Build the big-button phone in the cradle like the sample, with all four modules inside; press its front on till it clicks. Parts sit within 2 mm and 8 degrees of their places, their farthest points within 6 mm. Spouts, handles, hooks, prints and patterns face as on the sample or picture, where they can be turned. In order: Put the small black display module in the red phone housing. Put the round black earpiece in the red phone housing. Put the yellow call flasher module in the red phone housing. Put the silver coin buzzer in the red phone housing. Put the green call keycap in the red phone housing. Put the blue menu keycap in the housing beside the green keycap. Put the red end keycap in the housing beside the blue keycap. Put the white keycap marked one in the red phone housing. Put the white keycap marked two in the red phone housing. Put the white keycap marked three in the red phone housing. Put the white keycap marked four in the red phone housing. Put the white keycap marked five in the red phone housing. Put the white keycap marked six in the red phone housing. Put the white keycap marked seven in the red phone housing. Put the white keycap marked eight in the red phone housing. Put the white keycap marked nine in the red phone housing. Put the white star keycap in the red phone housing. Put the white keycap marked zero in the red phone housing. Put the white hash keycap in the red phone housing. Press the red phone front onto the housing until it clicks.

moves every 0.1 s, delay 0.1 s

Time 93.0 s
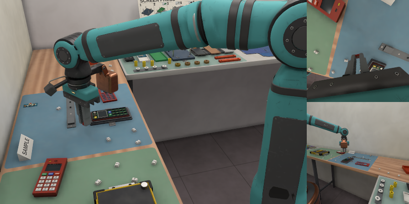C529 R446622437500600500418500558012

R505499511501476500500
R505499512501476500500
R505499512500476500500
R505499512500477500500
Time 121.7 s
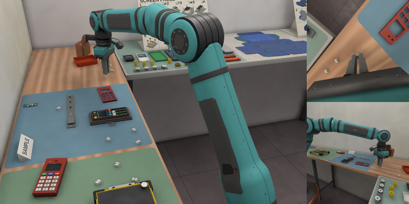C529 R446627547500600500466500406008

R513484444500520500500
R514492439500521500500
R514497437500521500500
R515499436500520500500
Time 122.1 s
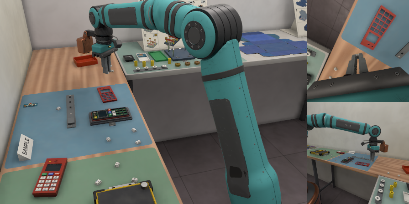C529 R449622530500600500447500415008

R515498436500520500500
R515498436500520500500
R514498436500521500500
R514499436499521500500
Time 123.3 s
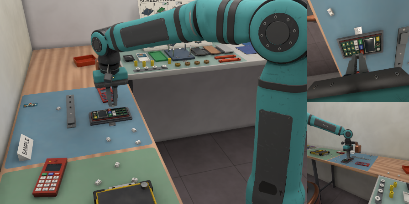C529 R462628472500600501404500472008

hold
hold
hold
R501501499
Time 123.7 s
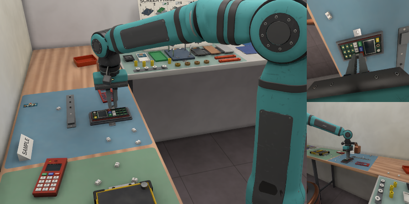C529 R462629472500600500404500474008

R500503499
R500504499
R500503499
R501502499
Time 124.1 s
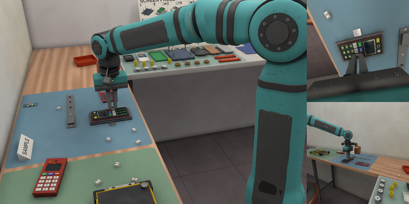C529 R462630472500600500404500474008

R501501499
hold
hold
hold
R501499499501500500507
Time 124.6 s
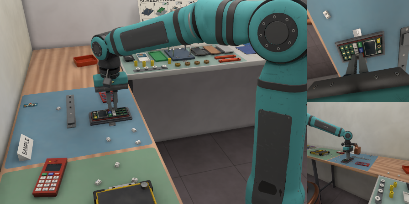C529 R462631472500600500404500474008

hold
hold
hold
R500496499
R500493499
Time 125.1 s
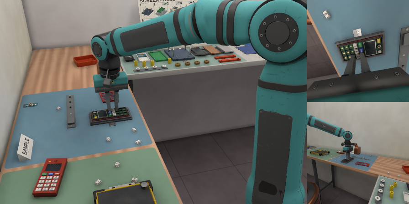C529 R462631472500600500404500474015

R501486496500502500506
R503478489500504500500
R505476476500506500500
R507479460500507500500
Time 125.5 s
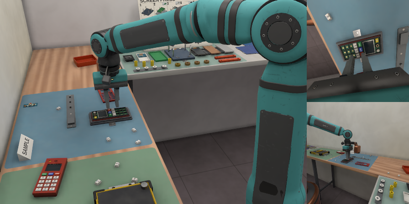C529 R462626470500600500403500477021

R509486447500508500500
R511492440500509500500
R511497437500509500500
R511498435499510500500
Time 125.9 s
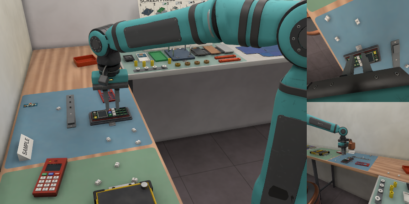C529 R465621452500600501401500486021

R511499435499510500500
R512499435499509500500
R512502435500509500500
R511505435500509500500
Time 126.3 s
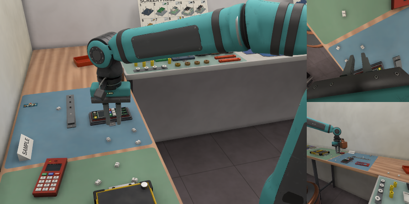C529 R468622432500600500400500497021

R511512438499509501500
R510520445499509501500
R508522458499509500500
R505519474499507500500
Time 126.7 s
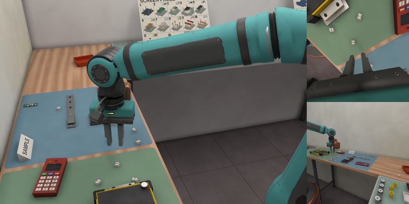C529 R472627408500600501400500509021

R502513487499505500500
hold
hold
hold
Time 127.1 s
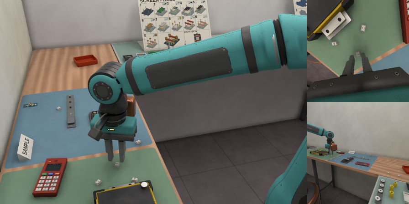C529 R473631404500600500401500515021

hold
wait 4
R500504501
R501508501
R501510501
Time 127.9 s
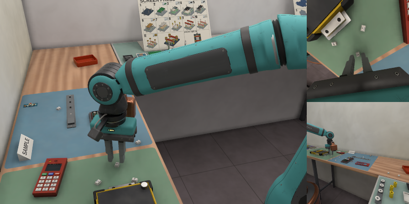C529 R473632404500600500401500515021

R501508500
hold
R501502499
hold
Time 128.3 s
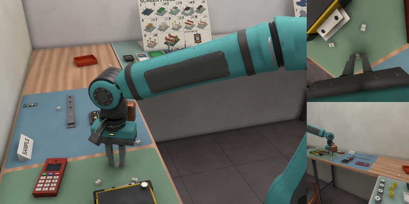C529 R473635404500600500401500515021

R501500500500500500486
hold
hold
hold
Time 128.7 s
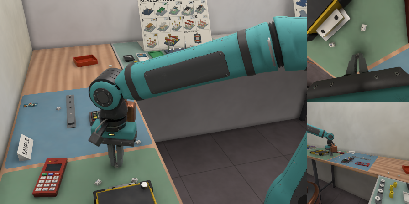C529 R473635404500600500401500515008

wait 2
R501494499
R501486501
R500474507500497500500
R499467517500495500500
R497468533500492500500
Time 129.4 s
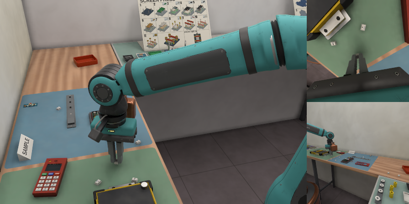C529 R473630405500600500401500513008

R496476548500490500500
R495486560500489500500
R494493566501489500500
R494498569501489500500
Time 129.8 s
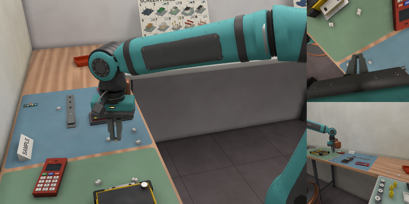C529 R471622422500600499400500501008

R494500569501489500500
R495502570501489500500
R495506568501489500500
R495511562501489500500
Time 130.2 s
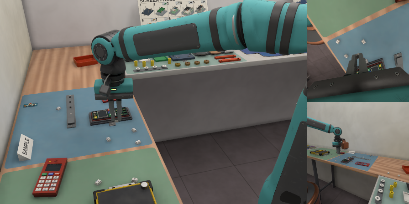C529 R469622443500600499401500490008

R495516553501490500500
R497515536501491500500
R499512520501493500500
R500506508
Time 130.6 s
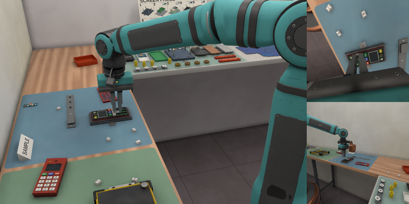C529 R467627463500600500403500477008

hold
hold
hold
hold
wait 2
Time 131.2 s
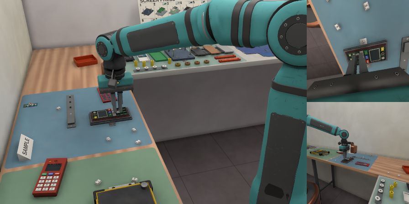C529 R467628465500600500403500474008

R501498498
hold
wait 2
R501502499
R501504499
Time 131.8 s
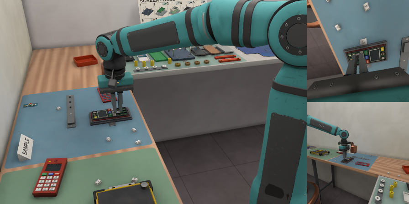C529 R467628465500600500403500474008

R501505499
R501504499
R501503499
hold
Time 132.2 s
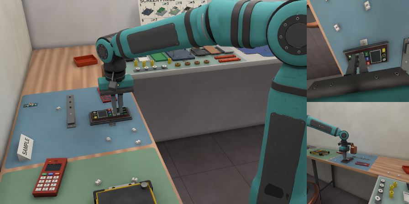C529 R467631465500600500403500474008

hold
R500500499
hold
hold
hold
